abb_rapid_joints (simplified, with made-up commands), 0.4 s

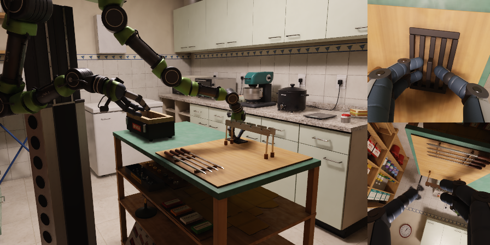R joints -11 -29 141 1 -35 -133, 439 -82 289, 53 59 -60, -84 41 -34, 34, tips 0 -26 146, 12 25 147, -12 25 147. L joints 38 38 39 -16 -46 -152, 564 622 36, -6 -10 -99, 51 85 -11, 17, tips 0 17 145, 12 -17 146, -12 -17 147. Torso joints 792. Base. Camera 1025 -883 440, -46 87 -20, 89 46 -2
T_ROB_R: MoveAbsJ [-10.8,-29.4,140.9,0.9,-35.3,-132.7], v10, fine, tool0;
T_ROB_R: g_MoveTo 33.7;
T_ROB_R: Set_thumb [0.0,-25.9,145.6];
T_ROB_R: Set_index [11.5,24.9,146.5];
T_ROB_R: Set_middle [-11.5,24.9,146.6];
T_ROB_L: MoveAbsJ [38.2,37.7,39.4,-15.6,-46.2,-151.5], v10, fine, tool0;
T_ROB_L: g_MoveTo 16.6;
T_ROB_L: Set_thumb [0.0,17.0,145.2];
T_ROB_L: Set_index [11.5,-16.7,146.3];
T_ROB_L: Set_middle [-11.5,-16.6,146.5];
Set_torso [791.6];
Set_base [0.0,0.0,0.0];

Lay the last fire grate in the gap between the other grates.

T_ROB_R: MoveAbsJ [-10.8,-29.3,140.9,0.7,-35.4,-132.6], v10, fine, tool0;
T_ROB_R: Set_thumb [0.0,-25.9,145.5];
T_ROB_R: Set_index [11.5,25.0,146.5];
T_ROB_R: Set_middle [-11.5,24.8,146.9];
T_ROB_L: MoveAbsJ [38.3,37.9,38.4,-15.8,-45.5,-151.2], v10, fine, tool0;
T_ROB_L: g_MoveTo 12.8;
T_ROB_L: Set_thumb [0.0,13.6,145.0];
T_ROB_L: Set_index [11.5,-13.7,146.3];
T_ROB_L: Set_middle [-11.5,-12.6,146.5];
Set_base [0.1,0.0,0.0];
